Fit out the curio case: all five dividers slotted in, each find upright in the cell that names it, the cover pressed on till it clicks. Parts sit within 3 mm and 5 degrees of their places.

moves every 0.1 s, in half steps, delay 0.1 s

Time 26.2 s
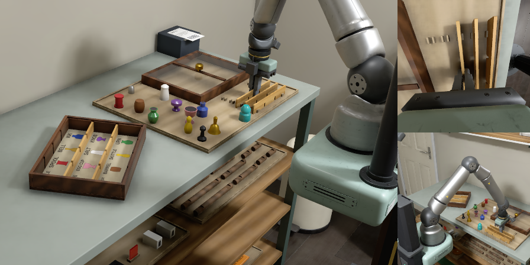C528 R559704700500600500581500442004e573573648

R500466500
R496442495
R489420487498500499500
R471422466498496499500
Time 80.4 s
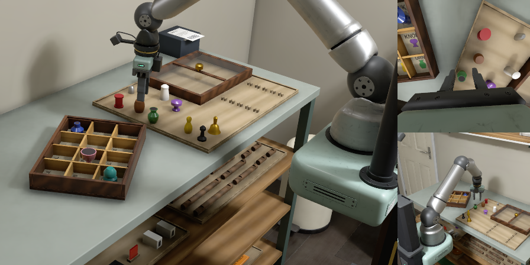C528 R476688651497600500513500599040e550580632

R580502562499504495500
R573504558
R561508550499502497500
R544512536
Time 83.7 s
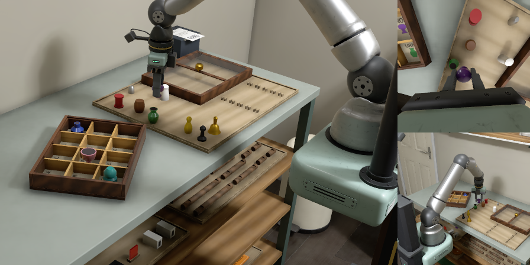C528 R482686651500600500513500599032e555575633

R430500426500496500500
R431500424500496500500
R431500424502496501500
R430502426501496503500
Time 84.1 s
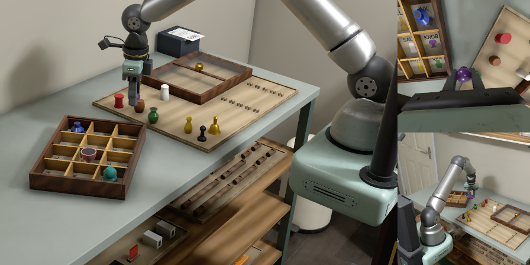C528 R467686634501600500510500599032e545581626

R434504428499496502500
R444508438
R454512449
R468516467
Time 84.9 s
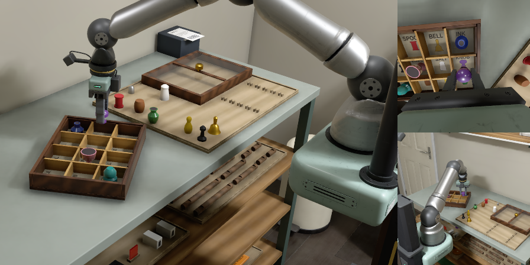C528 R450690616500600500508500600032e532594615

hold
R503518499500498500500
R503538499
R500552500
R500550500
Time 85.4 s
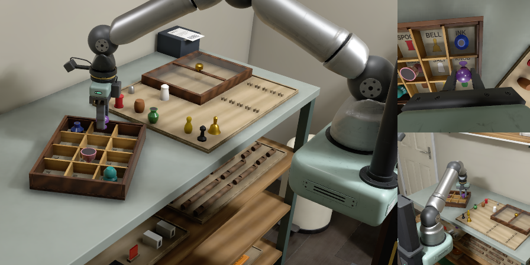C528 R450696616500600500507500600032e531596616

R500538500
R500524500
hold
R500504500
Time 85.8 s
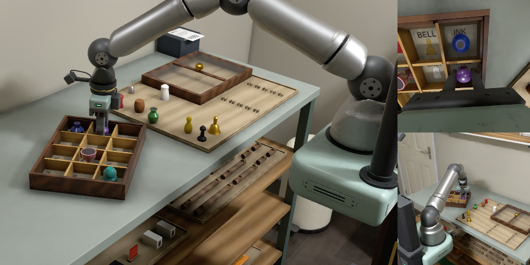C528 R450703616500600500507500600032e529600616

R500502500
hold
R500502500500500500510
R500502500500500500508
hold
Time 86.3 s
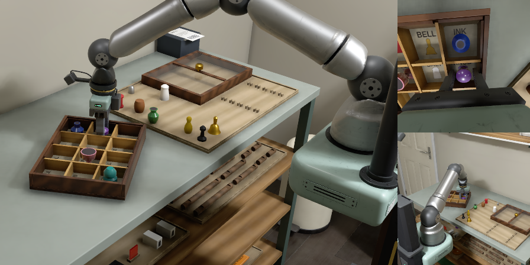C528 R450703616500600500507500600042e529600616

hold
R500496500
R500478500
R501458503
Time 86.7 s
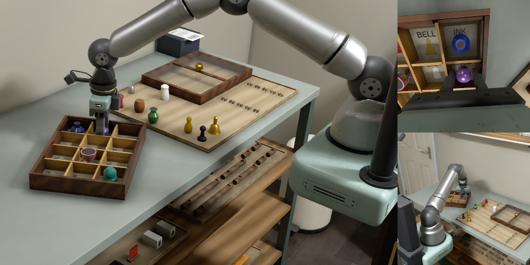C528 R450703616500600500507500600040e529600616

R509440520
R519434542
R532450568
R540476585501500498500
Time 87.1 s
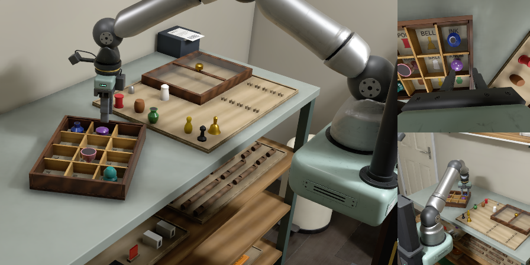C528 R452691620499600500507500600040e534593618

R542492593
R543498596e532488552
R543502596e532492552
R540502592e529494545
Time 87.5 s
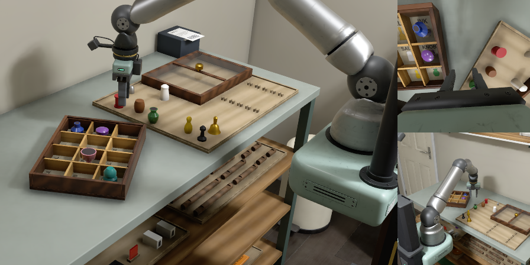C528 R463688643500600500507500600040e541588628

R537504578e524498538
R531508565e518502532
R520514545
R511516525
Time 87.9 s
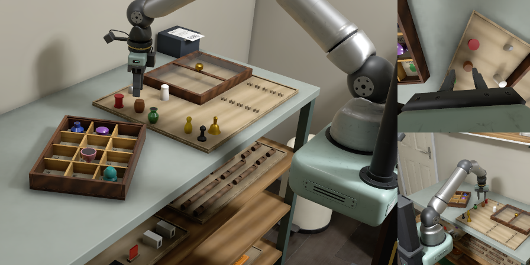C528 R470689658500600500507500600040e546587637

R504510509
hold
hold
R500516500
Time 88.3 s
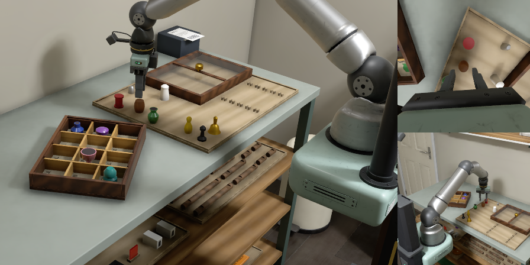C528 R471691661500600500507500600040e547588638

R500534500
R500548500
R500552500
R500542500
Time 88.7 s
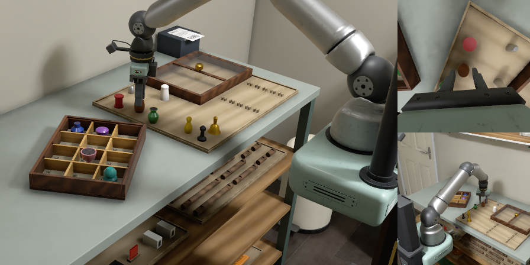C528 R471699661500600500507500600040e545591639

R500528500
R500512500
R500504500
hold
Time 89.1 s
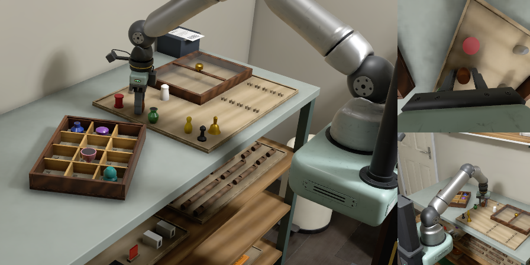C528 R471705661500600500507500600040e543595640

hold
R500500500502500501460
hold
hold
hold
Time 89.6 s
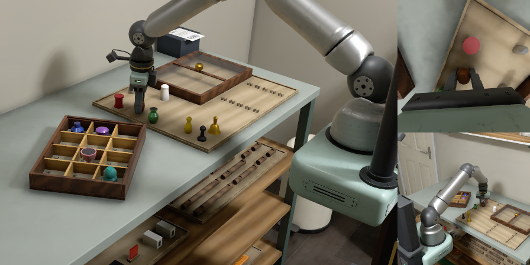C528 R471705661500600501507499600030e543595640

R500496500
R500480500
R499460497
R499438478
R496428456
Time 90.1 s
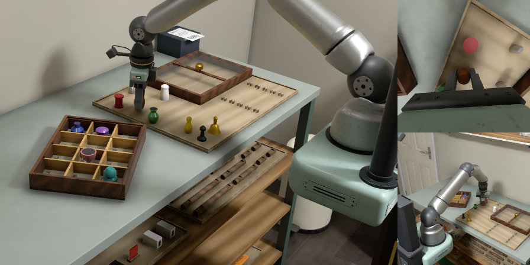C528 R471700661500600501507499600030e544592639

R493442430
R491466410
R490484401
R491494399
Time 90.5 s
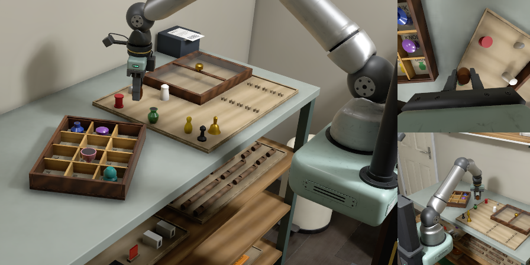C528 R470688646500600501507499600030e546583631

R491500399498500499500
R491500399
R490500401
R491500399
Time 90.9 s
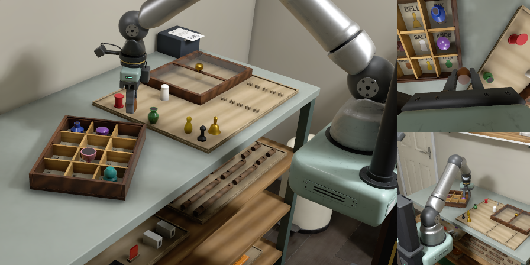C528 R468687624500600501507499600030e544580620

R491500399e488500458
R491500399e486502457
R491502399e486504454
R491504402
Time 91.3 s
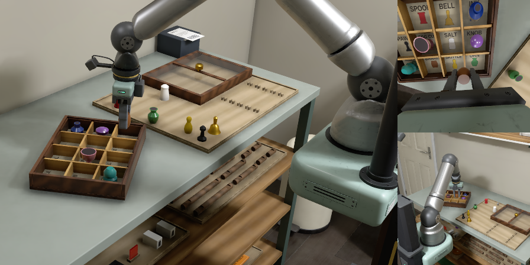C528 R465687602500600501507499600030e541579610

R492508416
R494512433
R496516456
R498516476
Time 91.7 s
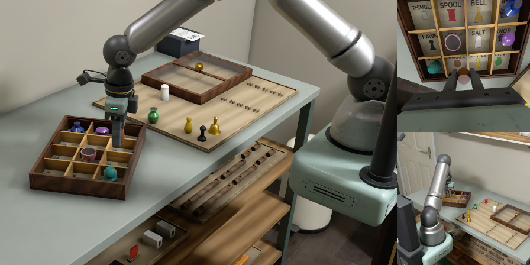C528 R464689583500600501507499600030e538581600

R499510490
hold
hold
R500520500
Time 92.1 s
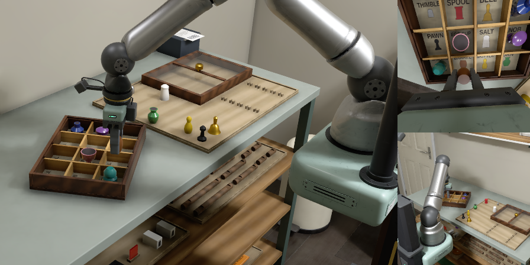C528 R463691579500600501507499600030e536583599

R499540497
R499550497
R500550500
R502538501
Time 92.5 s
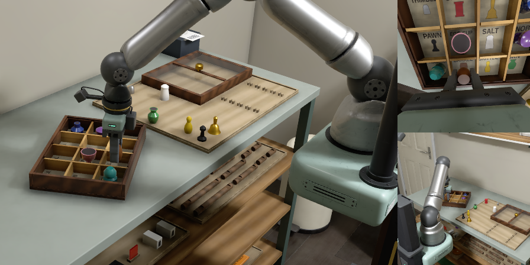C528 R463698579500600500507500600030e534587598

R500524500
R501512498
R500504500
hold
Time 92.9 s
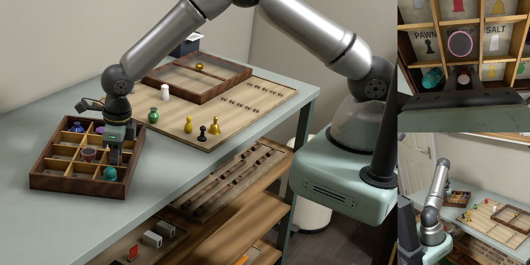C528 R463704579500600500507500600030e532590598

hold
R500500500500500500510
R500500500500500500508
hold
hold
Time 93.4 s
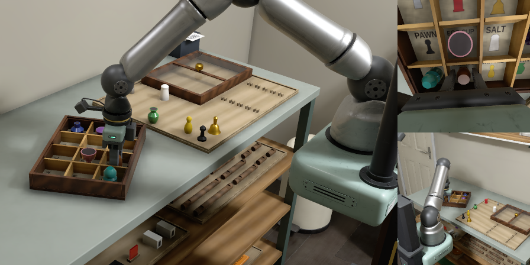C528 R463704579500600500507500600039e532590598

R500490500
R500470500
R502448508
R507432523
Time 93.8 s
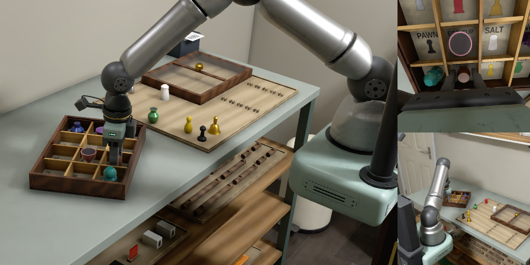C528 R463701579500600500507500600038e533588598

R513436548
R520458575
R524480592
R527492595
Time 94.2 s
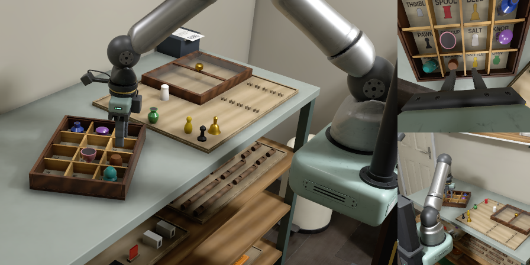C528 R466689589500600501507500600038e540579604

R528498596
R527500598
R527500598
R527500598501500498500
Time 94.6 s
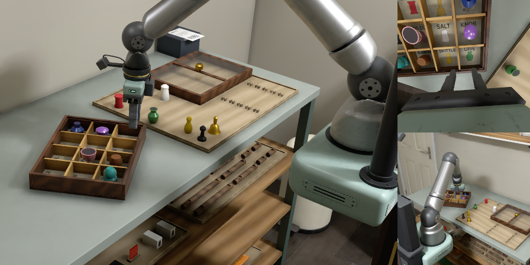C528 R472688611500600500507500600038e545576614

R527502595e520500552
R527502595
R524504589
R521508573
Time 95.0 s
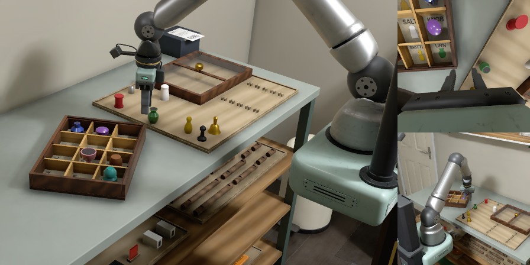C528 R478688630500600501507499600038e550575625

R515512553
R510514534
R504512516
R501506505
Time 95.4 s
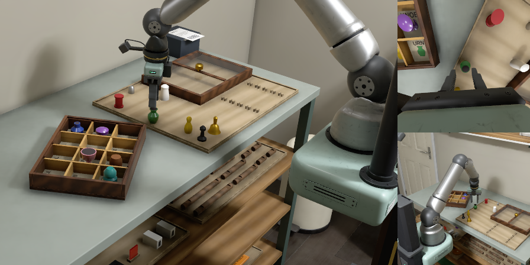C528 R482690645500600501507499600038e552576631

hold
hold
R500516500498500499510
R500534500497500501500
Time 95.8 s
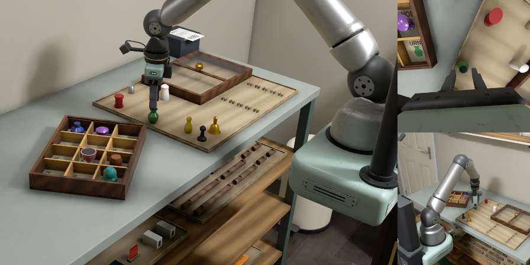C528 R482691646500600501507499600038e552577632

R500546500
R501548498
R498540499
R500526500
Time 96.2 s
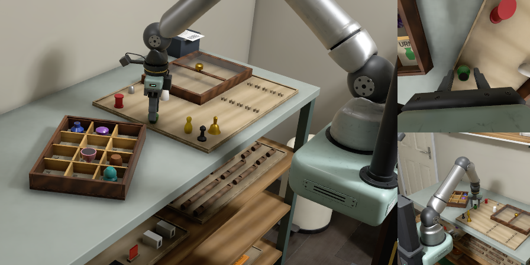C528 R482701645500600499507501600048e549582634

R500510500
R500502500
hold
hold
R500500500500500500460
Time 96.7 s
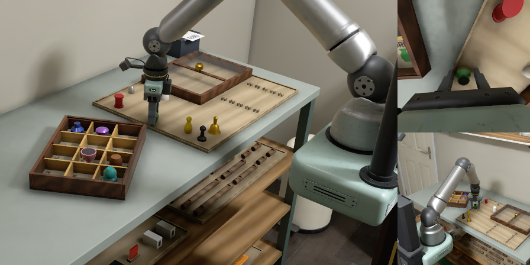C528 R482704646500600500507500600048e547583634

R500500500500500500460
R500500500500500500460
R500500500500500500490
R500490500500500500490
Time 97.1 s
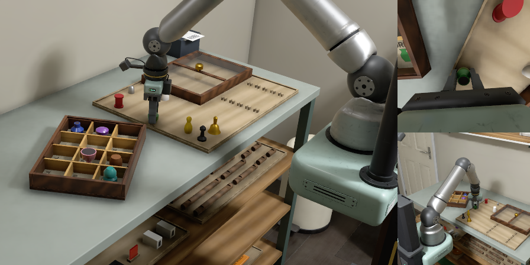C528 R482704646500600500507500600030e547583634

R500472500500500500490
R496448491
R488430474
R475434452
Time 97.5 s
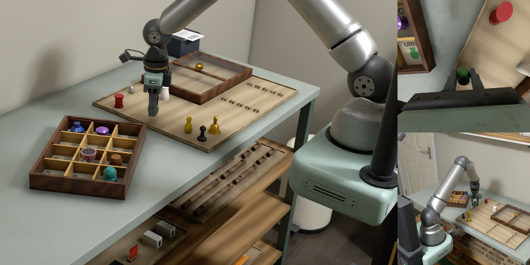C528 R482695644500600500507500600030e550580633

R465454430
R459478417
R456492413
R461504421
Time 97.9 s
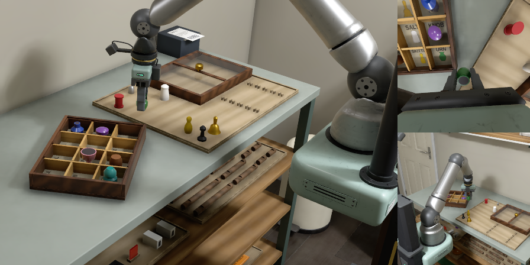C528 R474687628500600500507500600030e548576624

R467510434501500503500
R476514451
R485518470
R494516487
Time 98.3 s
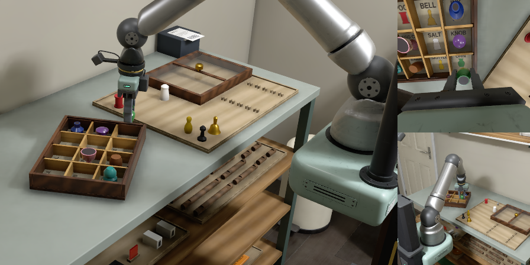C528 R468689616499600500507500600030e543579617

hold
R500500500
hold
hold
R498518499
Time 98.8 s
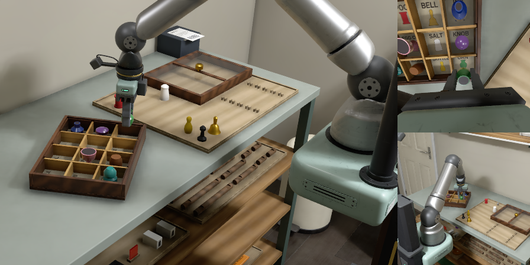C528 R467691614499600500507500600030e541581616

R498538499
R499550497
R501550498
R500538500
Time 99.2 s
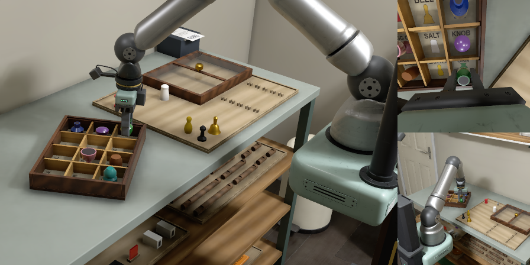C528 R466698614499600500507500600030e539584616

R499522502
R502510501
hold
R500502500
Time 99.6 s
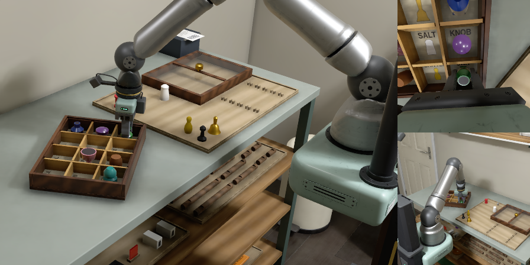C528 R466703614499600500507500600030e537587617

hold
R500502500501500498510
R500502500501500498508
R500502500500500500500
hold
R500494500
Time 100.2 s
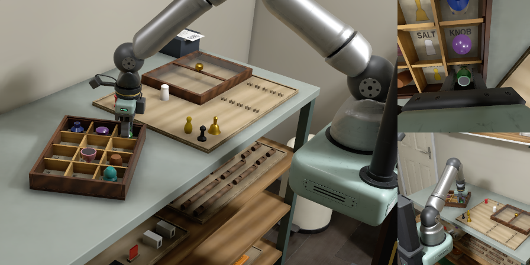C528 R467704614500600500507500600038e536588616

R500476500
R501454503
R504432516
R511420537500496500500
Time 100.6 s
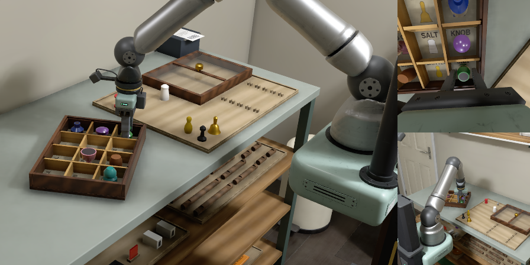C528 R467699614500600500507500600038e538585616

R521440566500490500500e539470540
R529470592498486499500
R532490606499486497500
R530496605501484498500
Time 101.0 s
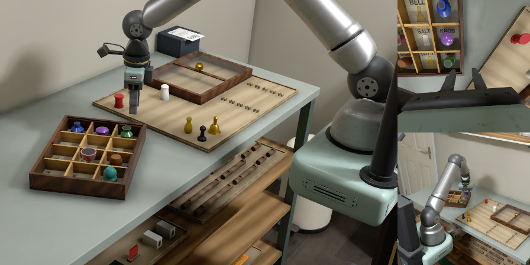C528 R471686628500600500501500600038e547578624

R530500605500484500500
R534502607500484500500
R534500607500484500500
R530500605500486500500
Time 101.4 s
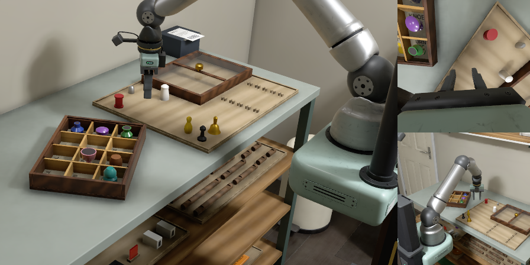C528 R478685652500600500488500599038e553579635

R530502605501486498500
R531504603501486498500
R527512591500488500500
R523520574500490500500
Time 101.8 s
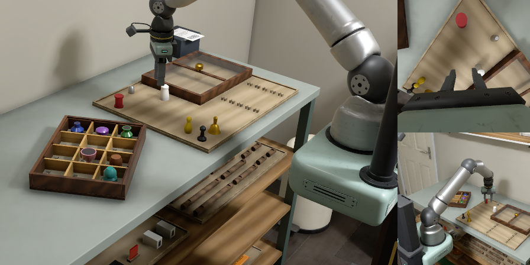C528 R485686675501600500477500597038e558582646

R513524545
R507522520
R501514505
R502504501
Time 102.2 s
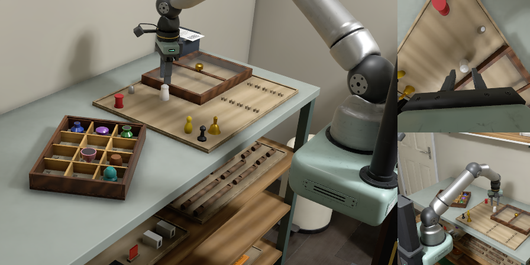C528 R489691686501600500473500596038e559587652

hold
R500500500
R498504499
R498516499
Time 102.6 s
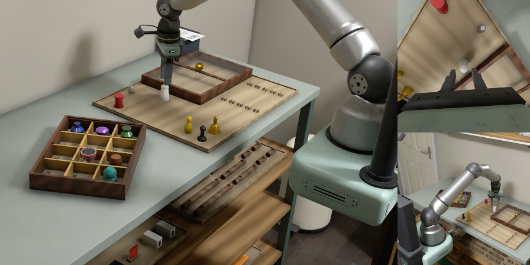C528 R489691686501600500473500596038e559587652

R497532501501500503500
R499546502
R500552500
R500540500
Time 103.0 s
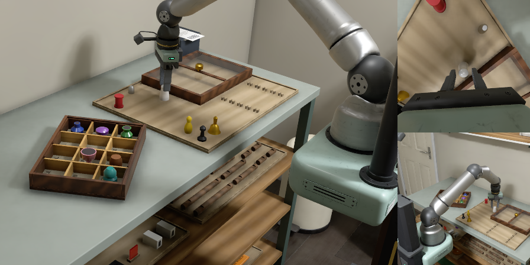C528 R488698686500600500473500596038e558590653

R500526500
R500512500
hold
hold
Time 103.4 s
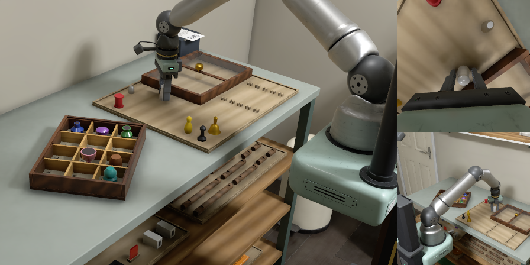C528 R488704686500600500473500596038e556594654

hold
R500500500500500500462
hold
hold
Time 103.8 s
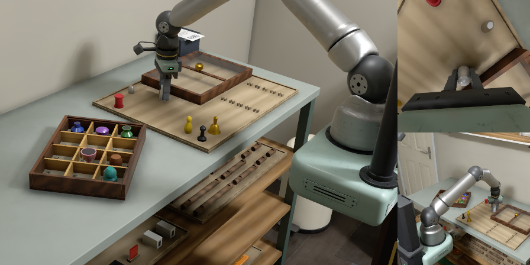C528 R488704686500600500473500596028e556594654

hold
R500490500
R500468500
R496446488500502500500
R486428468500504500500
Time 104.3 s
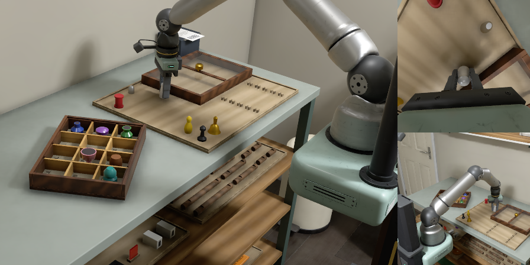C528 R488701686500600500473500596028e557592654

R475434445500506500500
R465454423498510499500
R460478411498512499500e480484460
R459492405500512500500e475490460
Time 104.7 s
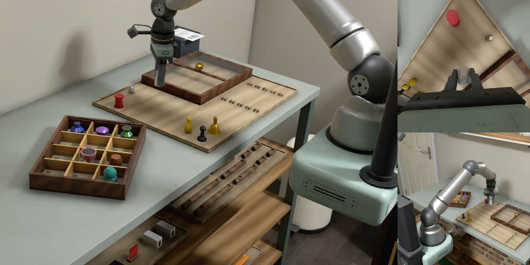C528 R483688675499600500478500598028e556584646

R457498404500510500500
R455498403500510500500
R456500406500510500500
R456500406500512500500
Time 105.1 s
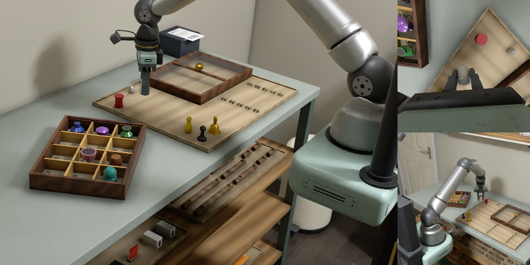C528 R473687653500600500486500599028e550582636

R457500404500512500500
R457500404500510500500
R458500407499510502500
R458500407499510502500
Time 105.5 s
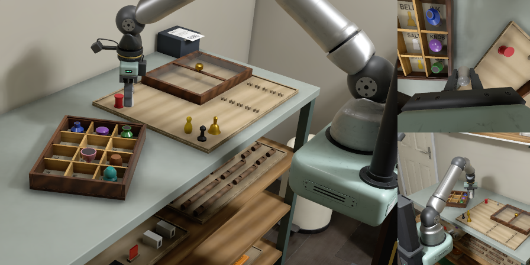C528 R464687632500600500495499600028e542584625

R457500404500510500500
R457502404500512500500
R461506414500510500500
R467510427500506500500
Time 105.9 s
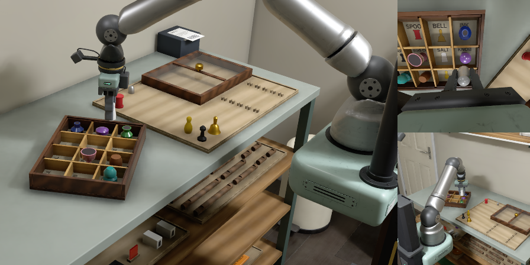C528 R454687611500600500504500600028e535588613

R476516446499504502500
R486518468
R492514486
R496506495500500500500
